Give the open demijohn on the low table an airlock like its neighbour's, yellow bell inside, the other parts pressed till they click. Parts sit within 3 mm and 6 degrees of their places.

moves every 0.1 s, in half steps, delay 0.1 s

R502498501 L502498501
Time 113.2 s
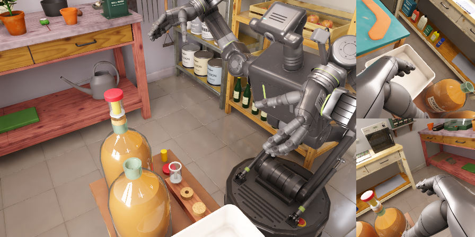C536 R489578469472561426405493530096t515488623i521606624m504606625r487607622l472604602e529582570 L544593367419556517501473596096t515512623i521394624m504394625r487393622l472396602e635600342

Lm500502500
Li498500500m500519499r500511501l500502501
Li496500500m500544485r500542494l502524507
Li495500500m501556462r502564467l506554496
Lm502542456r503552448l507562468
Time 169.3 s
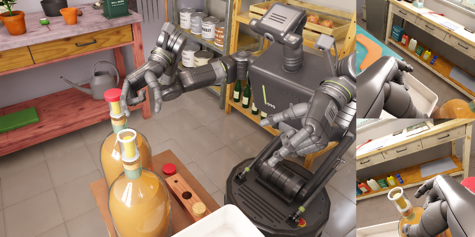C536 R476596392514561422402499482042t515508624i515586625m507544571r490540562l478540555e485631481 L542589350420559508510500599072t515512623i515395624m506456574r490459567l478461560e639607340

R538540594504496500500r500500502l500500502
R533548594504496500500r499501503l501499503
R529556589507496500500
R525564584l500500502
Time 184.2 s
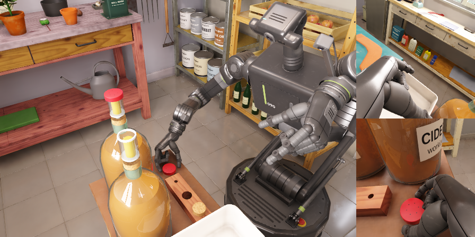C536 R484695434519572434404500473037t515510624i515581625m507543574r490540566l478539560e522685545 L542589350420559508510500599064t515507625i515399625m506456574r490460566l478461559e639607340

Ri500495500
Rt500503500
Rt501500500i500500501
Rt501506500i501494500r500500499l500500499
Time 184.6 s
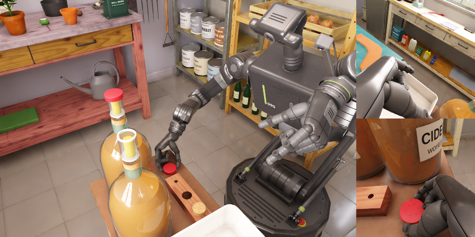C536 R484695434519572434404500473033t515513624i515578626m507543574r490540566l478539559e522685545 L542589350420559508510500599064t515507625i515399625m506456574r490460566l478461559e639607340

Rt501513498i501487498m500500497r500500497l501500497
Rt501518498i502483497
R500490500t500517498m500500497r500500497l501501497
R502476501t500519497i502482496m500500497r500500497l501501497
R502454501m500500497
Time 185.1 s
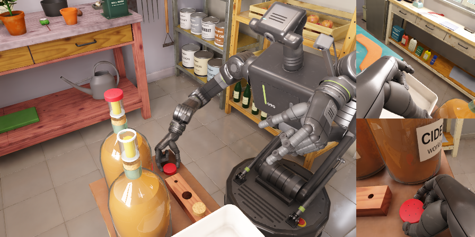C536 R484693434519572433404500473030t515514624i516576625m507543570r490540562l479540556e521684544 L542589350420559508510500599064t515507625i515399625m506456574r490460566l478461559e639607340

R501430498m500500497r500500497l500500498
R503408495t502519497m500500497r500500497l500500498e449476475
R506394490e441472463
R507392488t502518497m500500497r500501497l500501498e439470450
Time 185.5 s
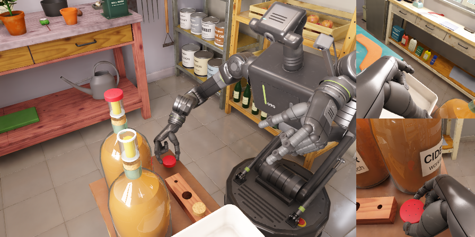C536 R485675433519572433404500473030t515514624i515576625m507543566r490540559l479540553e512680539 L542589350420559508510500599064t515507625i515399625m506456574r490460566l478461559e639607340

R507390488500502500500e438468440
R507390488
R507390485500502500500m500501498r500501499l500501499
R506390483500502500500
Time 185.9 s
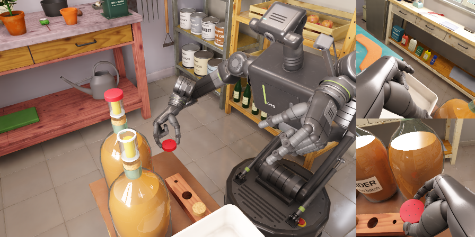C536 R486655430518572433403500475030t515514624i515576625m507543564r490541557l478541552e498672526 L542589350420559508510500599064t515507625i515399625m506456574r490460566l478461559e639607340

R506392480500502500500
R503392473500502500500t502519497m500501500r500501499
R498394466e449406438
R493396458499502502500e453388459
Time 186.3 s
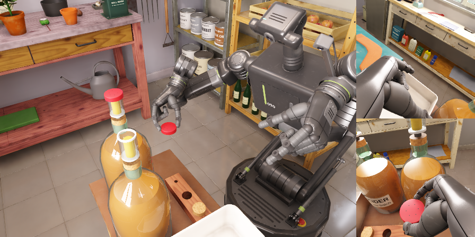C536 R486630423517573433403501476031t515514624i515576625m507545563r490542556l478542551e487656509 L542589350420559508510500599064t515507625i515399625m506456574r490460566l478461559e639607340

R486400454499504502500e467398451
R483406444e482418430
R481412436498502499500
R478418430
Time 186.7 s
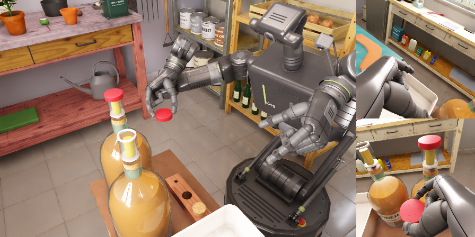C536 R483613414515573433402500478031t515514624i515576625m507545563r490542556l478542551e482637496 L542589350420559508510500599064t515507625i515399625m506456574r490460566l478461559e639607340

R473424426499504502500
R471432423
R469438417
R468446412497504501500
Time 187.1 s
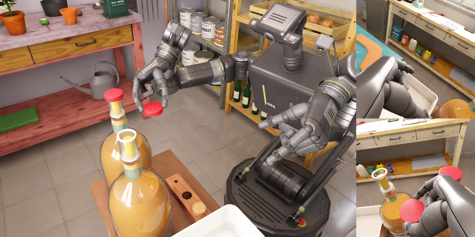C536 R477598397514573433402500480031t515514624i515576625m507545563r490542556l478542551e485623480 L542589350420559508510500599064t515507625i515399625m506456574r490460566l478461559e639607340

R467454409
R470468408
R471484414499504502500
R476498429
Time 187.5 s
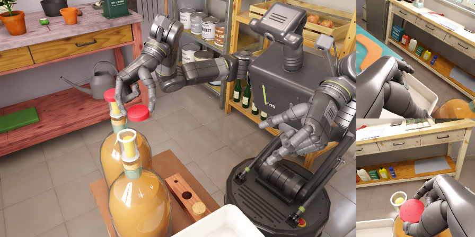C536 R470589377514573433402501481031t515514624i515576625m507545563r490542556l478542551e492612467 L542589350420559508510500599064t515507625i515399625m506456574r490460566l478461559e639607340

R484504450
R491506473
hold
R497498501
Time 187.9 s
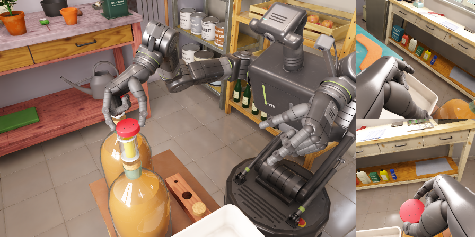C536 R467590367512573433402500482031t515514624i515576625m507545563r490542556l478542551e496610462 L542589350420559508510500599064t515507625i515399625m506456574r490460566l478461559e639607340

hold
hold
R498502503497500501500
R492508505
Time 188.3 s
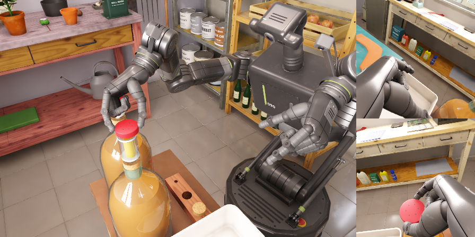C536 R467590367512573432402500482031t515514624i515576625m507545563r490542556l478542551e495611462 L542589350420559508510500599064t515507625i515399625m506456574r490460566l478461559e639607340

R492512505
R498510503
R502508504
R502506504
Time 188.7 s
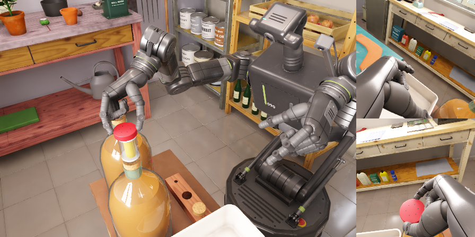C536 R466593367512572432402499482031t515514624i515576625m507545563r490542556l478542551e495613463 L542589350420559508510500599064t515507625i515399625m506456574r490460566l478461559e639607340

R501506503
R501506503e497502505
R501504503
R500502504
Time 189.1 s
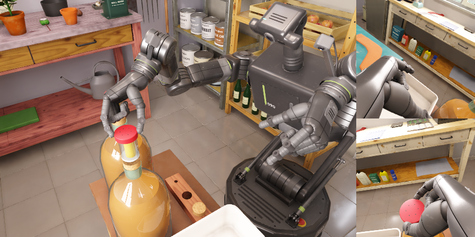C536 R466595367512572432402500483031t515514624i515576625m507545563r490542556l478542551e494614464 L542589350420559508510500599064t515507625i515399625m506456574r490460566l478461559e639607340

R501502503
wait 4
R500500504
hold
R500500504
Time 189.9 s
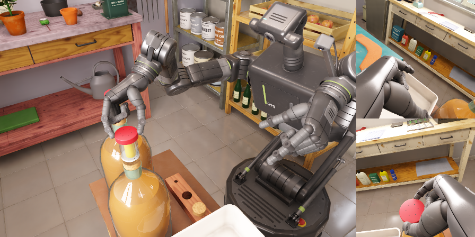C536 R466595368512572431402499482032t516513624i516576625m507545563r490542556l478542551e494614464 L542589350420559508510500599064t515507625i515399625m506456574r490460566l478461559e639607340

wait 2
Rt500509499i501491499
Rt499500500i500500501
Rt500499500i500501500
Rt500498500i500501500
Rt500498500i500502499
Rt500498500i500503500
Rt500494500i500507500m500499504r500500503l501498502
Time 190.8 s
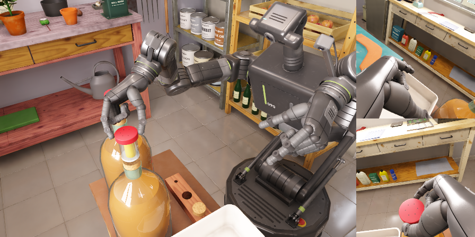C536 R466596368512572432402500482035t516511624i516578625m507545563r490542556l478542551e494614464 L542589350420559508510500599064t515507625i515399625m506456574r490460566l478461559e639607340

Rt499496500m500500506r500499504l501497503
Rt499498500m500500506r500497505l500499504
Ri499502500m499500506r500499506l500499503
R502490501m499499505
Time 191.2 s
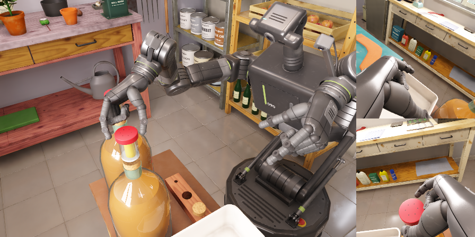C536 R466596368512572432402500482042t515507624i516584625m507545569r490540561l478539554e494614464 L542589350420559508510500599064t515507625i515399625m506456574r490460566l478461559e639607340

R503478499m500499504r500501503l500500502
R511470486503500499500r500500502l500500502
R522474464504500500500
R532486449506500501500l501500502
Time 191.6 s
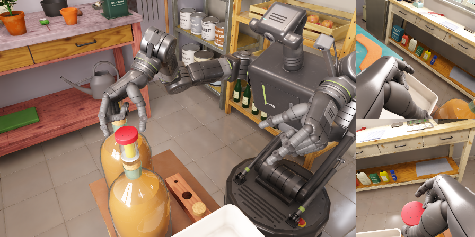C536 R467592365512573433402500482042t515508624i515585625m506544574r490540565l478539557e498609460 L542589350420559508510500599064t515507625i515399625m506456574r490460566l478461559e639607340

R533500447506500501500r500500501
R523508463l500500502e526480476
R512516481502502501500e509492494
R501518498l500500501e496506502
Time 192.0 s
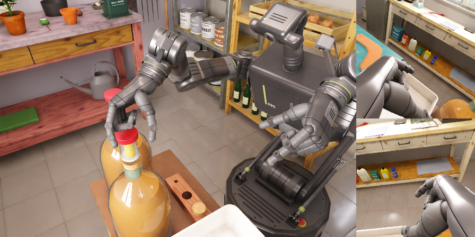C536 R473592355511575435402500482042t515508624i515585625m507544574r490540566l479539559e503604454 L542589350420559508510500599064t515507625i515399625m506456574r490460566l478461559e639607340

R501520503
R499520502
R498526499
R498532496
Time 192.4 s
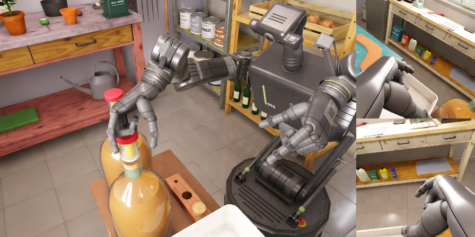C536 R473595355510576435401498483042t515508624i515585625m507544574r490540566l479539559e502606455 L542589350420559508510501599064t515507625i515399625m506456574r490460566l478461559e639607340

R498540496
R496542495
hold
R495540492
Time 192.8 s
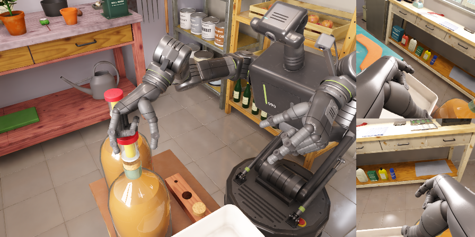C536 R473596356508577437402496482042t515508624i515585625m507544574r490540566l480539559e502606455 L542589350420559508510500599064t515507625i515399625m506456574r490460566l478461559e639607340

Rl499500501
hold
R497532493t500495500i500506500
R496522495t500489500i500512500l498501501
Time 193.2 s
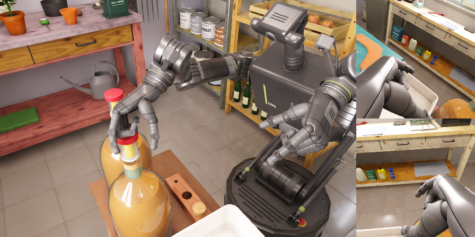C536 R473596356508578438402496482043t515507624i515586625m507544574r490540566l480539559e503606454 L542589350420559508510500599064t515507625i515399625m506456574r490460566l478461559e639607340

R498508496t500484499i501513500
R498492499i501511499l497501502
R501472503i500506499
R504448505r499500500l498500502e513462506
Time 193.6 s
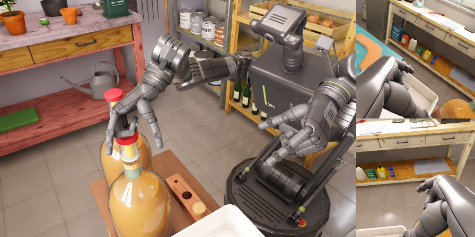C536 R472594355510577437401499483066t515492624i515601625m507544574r490540566l477540561e504604454 L541590349420559508510500599064t515507625i515399625m506456574r490460566l478461559e639607340

R509436527492498497500t500499500l501499500e497458524
R513444562491500499500l502499499
R512466590489500498500l501499499
R513482600486500496500l501500499
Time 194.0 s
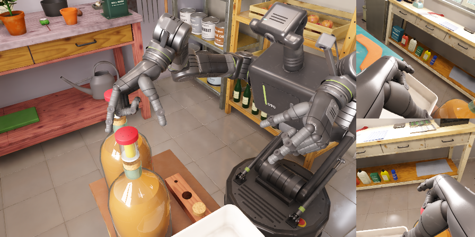C536 R475583365511573432401499483067t515491624i515602624m507544574r490540566l478539560e498600462 L542589350419559508510500599064t515507625i515399625m506456574r490460566l478461559e639607340

R515490604484498495500
R518490603483498497500
R518490599483500497500
R515492589486500496500
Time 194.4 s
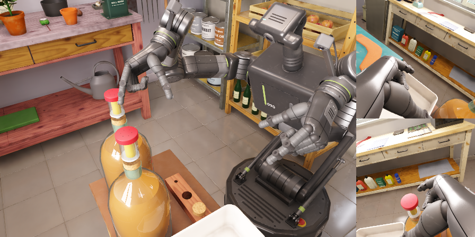C536 R479581386512564424401499483067t515491624i515602624m507544574r490540566l479539560e487610478 L542589350420559508510500599064t515507625i515399625m506456574r490460566l478461559e639607340

R512494571489498495500e479524553
R509496550492498497500
R504496531
hold
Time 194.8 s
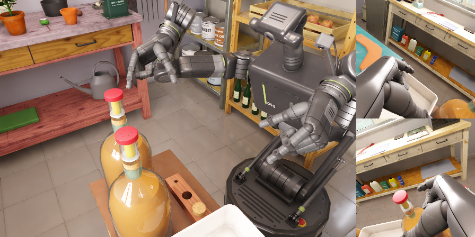C536 R481580397514559420401499483067t515491624i515602624m507544574r490540566l479539560e484613487 L542589350420559508510500599064t515507625i515399625m506456574r490460566l478461559e639607340

hold
hold
hold
hold
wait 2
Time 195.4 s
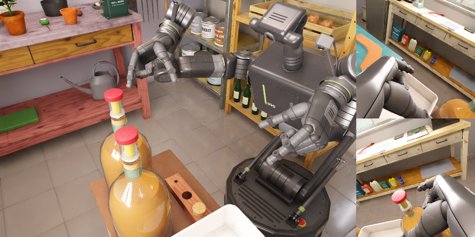C536 R480580397514559420402500483067t515491624i515602624m507544574r490540566l479539560e484613487 L542589350420559508510500599064t515507625i515399625m506456574r490460566l478461559e639607340

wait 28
R502498504
hold
hold
hold
hold
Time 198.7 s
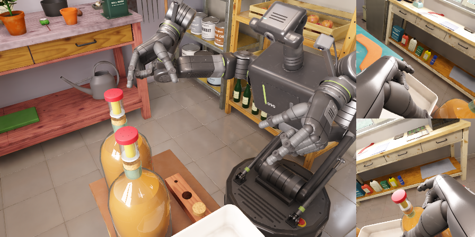C536 R481580397514559420402500483067t515491624i515602624m507544574r490540566l479539560e484613487 L542589350420559508510500599064t515507625i515399625m506456574r490460566l478461559e639607340

hold
hold
hold
hold
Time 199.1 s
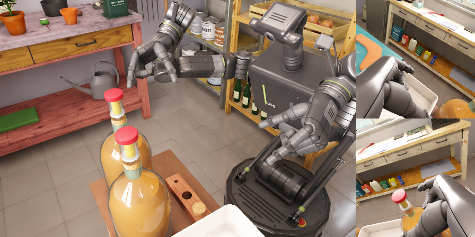C536 R481580397514559420402500483067t515491624i515602624m507544574r490540566l479539560e484613487 L542589350420559508510500599064t515507625i515399625m506456574r490460566l478461559e639607340

hold
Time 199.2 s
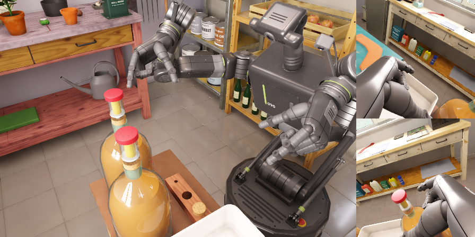C536 R481580397514559420402500483067t515491624i515602624m507544574r490540566l479539560e484613487 L542589350420559508510500599064t515507625i515399625m506456574r490460566l478461559e639607340

hold
hold
hold
hold
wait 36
done
